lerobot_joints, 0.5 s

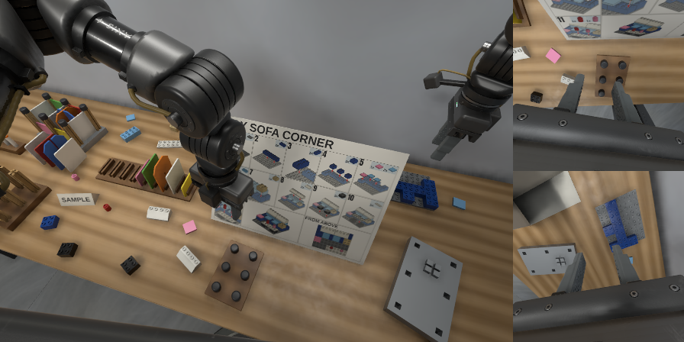R joints 117 40 -122 94 -75 20 -109, 549 -360 241, 0 0 -100, 93 -36 0, 42. L joints 108 12 -107 130 -69 5 -1, 379 98 182, 0 1 -100, -44 -90 0, 43. Torso joints 716. Base. Head 6 52. Camera 125 7 645, 61 6 -79, 10 -99 0
{"right_j1.pos": 117.5, "right_j2.pos": 40.3, "right_j3.pos": -121.9, "right_j4.pos": 94.0, "right_j5.pos": -75.3, "right_j6.pos": 19.9, "right_j7.pos": -108.7, "right_grip.pos": 38, "left_j1.pos": 107.6, "left_j2.pos": 12.5, "left_j3.pos": -106.8, "left_j4.pos": 129.5, "left_j5.pos": -69.5, "left_j6.pos": 5.5, "left_j7.pos": -0.8, "left_grip.pos": 39, "t1.pos": 716.2, "forward.pos": 0.0, "left.pos": 0.0, "turn_left.pos": 0.0, "pan.pos": 6.0, "tilt.pos": 52.0}

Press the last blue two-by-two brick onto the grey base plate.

{"right_j1.pos": 117.5, "right_j2.pos": 40.1, "right_j3.pos": -121.9, "right_j4.pos": 94.0, "right_j5.pos": -75.3, "right_j6.pos": 19.9, "right_j7.pos": -108.5, "right_grip.pos": 38, "left_j1.pos": 107.8, "left_j2.pos": 20.1, "left_j3.pos": -108.1, "left_j4.pos": 133.8, "left_j5.pos": -70.2, "left_j6.pos": 4.3, "left_j7.pos": -0.8, "left_grip.pos": 43, "t1.pos": 716.1, "forward.pos": 0.0, "left.pos": 0.0, "turn_left.pos": 0.0, "pan.pos": 6.0, "tilt.pos": 52.0}
